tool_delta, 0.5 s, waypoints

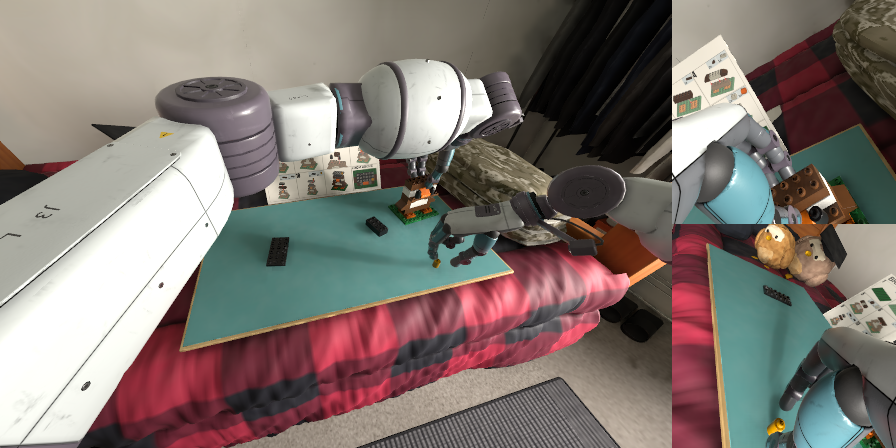R 258 412 337, -11 99 5, -93 -12 36, 14, tips 21 34 153, 23 82 154, 9 55 93. L 252 337 564, 0 100 2, 38 2 -92, 25, tips 21 -36 153, 34 -81 154, 9 -81 154. Camera 482, 0 68 74, 100 0 0

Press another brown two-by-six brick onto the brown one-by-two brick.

R499500501500500500501t500500500i500500500m500500500 L500501519499500500485t504467487i498517494m499517493
